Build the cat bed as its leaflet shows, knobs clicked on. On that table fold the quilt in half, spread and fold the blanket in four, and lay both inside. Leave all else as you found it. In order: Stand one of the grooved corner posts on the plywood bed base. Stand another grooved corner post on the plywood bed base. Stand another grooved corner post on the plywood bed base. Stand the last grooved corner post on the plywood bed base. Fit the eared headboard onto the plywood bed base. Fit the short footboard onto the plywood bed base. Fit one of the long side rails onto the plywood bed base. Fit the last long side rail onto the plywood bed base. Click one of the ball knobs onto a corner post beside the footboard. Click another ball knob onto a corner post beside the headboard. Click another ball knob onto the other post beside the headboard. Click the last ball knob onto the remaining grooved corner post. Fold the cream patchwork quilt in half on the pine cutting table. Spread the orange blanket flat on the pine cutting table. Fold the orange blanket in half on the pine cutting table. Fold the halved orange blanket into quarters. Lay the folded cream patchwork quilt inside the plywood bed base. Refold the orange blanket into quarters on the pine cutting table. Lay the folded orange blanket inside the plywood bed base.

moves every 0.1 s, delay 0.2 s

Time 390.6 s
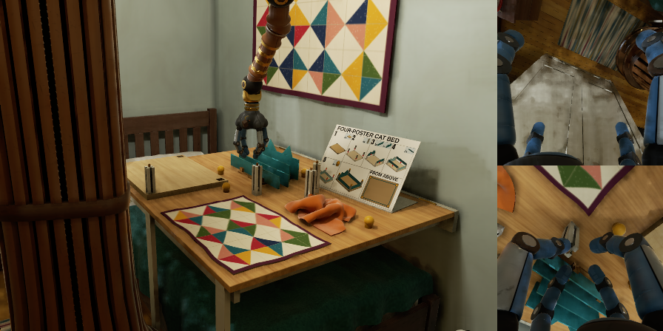C517 R510615676500600500449500586046t500468679i532500678m500533679r468500678e525464615 L246587721500600500598500520195t500610679i610500679m500390679r390500679e329524660

R499527498
R498518498
R499509498
R499503498
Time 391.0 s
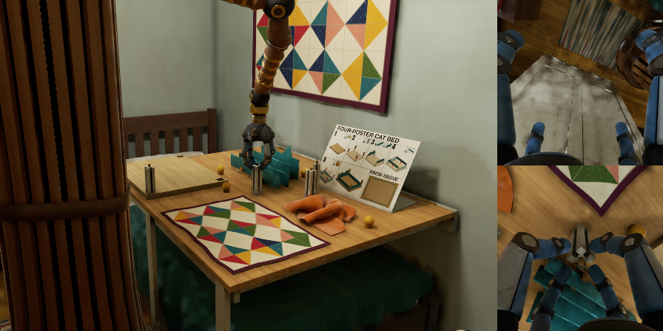C517 R513626677500600499449500586046t500468679i532500678m500533679r468500678e524472617 L246587721500600500598500520195t500610679i610500679m500390679r390500679e329524660

hold
hold
hold
hold
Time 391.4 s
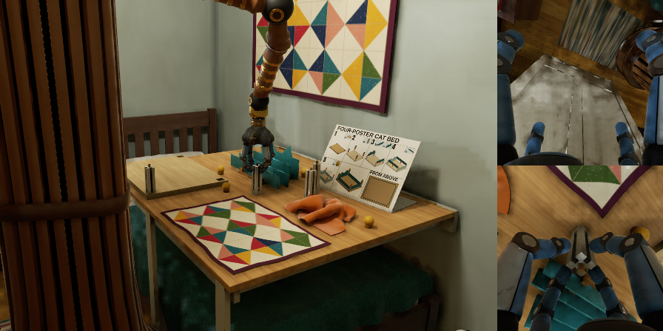C517 R513628677500600500449500586046t500468679i532500678m500533679r468500678e523474617 L246587721500600500598500520195t500610679i610500679m500390679r390500679e329524660

R498500500
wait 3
Rt500505500i496500501m500495500r504500501
hold
Rt500505500i495500500m500495500r505500500
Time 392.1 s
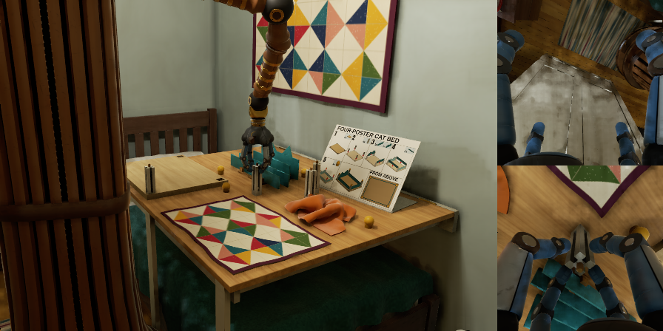C517 R512628677500600500449500586046t500468679i532500678m500533679r468500678e523474617 L246587721500600500598500520195t500610679i610500679m500390679r390500679e329524660

Rt500505500i494500500m500495500r506500500
Rt500505500i494500500m500495500r506500500
Rt500505500i495500500m500495500r506500500
Rt500505500i494500500m500494500r506500500
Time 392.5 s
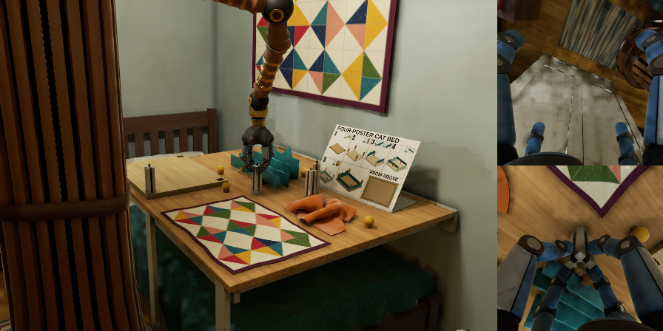C517 R512628677500600500449500586032t500475679i526500679m500526679r473500679e523474617 L246587721500600500598500520195t500610679i610500679m500390679r390500679e329524660

Rt500501499i497500499m500498499r503500499
Rt500510494i484500491m500485491r515500491
Rt500519488i472500482m500472482r528500482
Rt500525485i465500476m500465477r535500476
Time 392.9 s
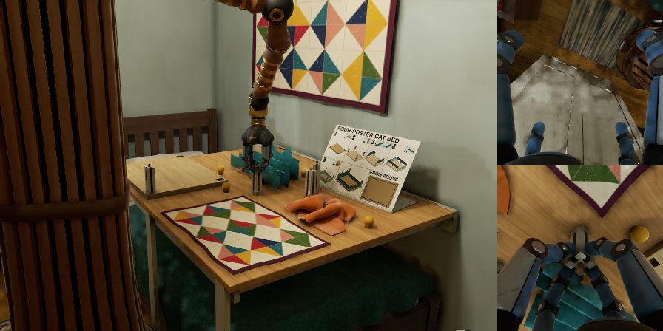C517 R512628677500600500449500586027t500477679i523500679m500523679r477500679e523474617 L246587721500600500598500520195t500610679i610500679m500390679r390500679e329524660

hold
Rt500523486m500467478
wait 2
R499493499e502489502
R499485499e503483502
R500476499
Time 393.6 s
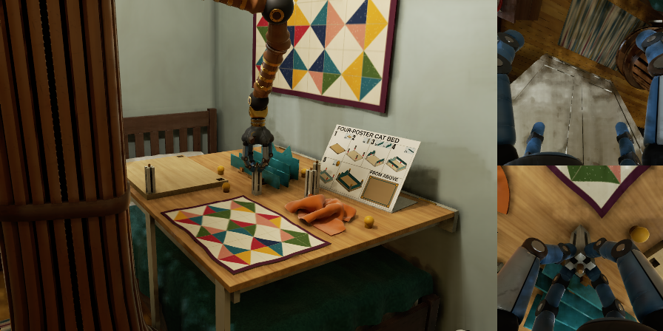C517 R512627677500600500449500586024t500479678i522501678m500522678r478500678e523473617 L246587721500600500598500520195t500610679i610500679m500390679r390500679e329524660

R497469500
R489468506
R478473514
R469485521500499500500e498492522
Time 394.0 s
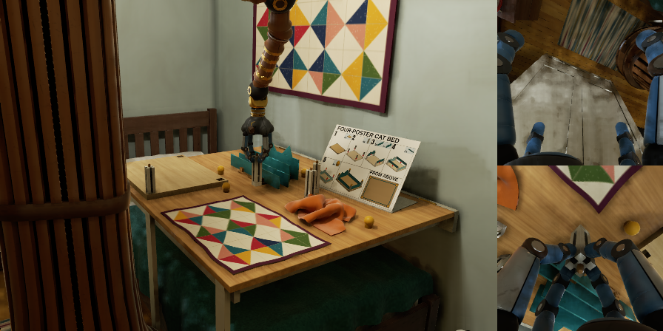C517 R510615678501600500449500586024t500479678i522501678m500522678r478500678e525463616 L246587721500600500598500520195t500610679i610500679m500390679r390500679e329524659

R465496525e495504529
R463501527500499500500e494509528
R462501526e493508529
R462500526500499501500
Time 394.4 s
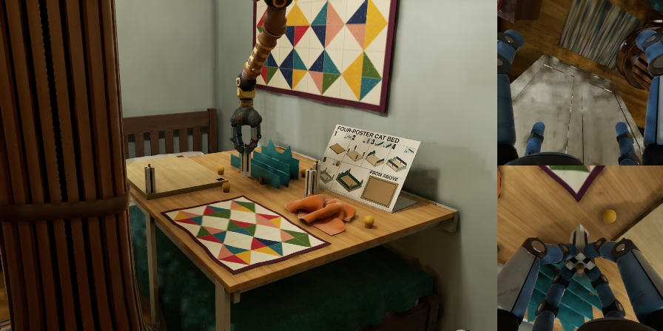C517 R498611688501600500449500586023t500479678i521501678m500522678r478500678e524462623 L246587721500600500598500520195t500610679i610500679m500390679r390500679e329524659

R462500526
R463501525501499500500
R464504524
R473513518e489527514
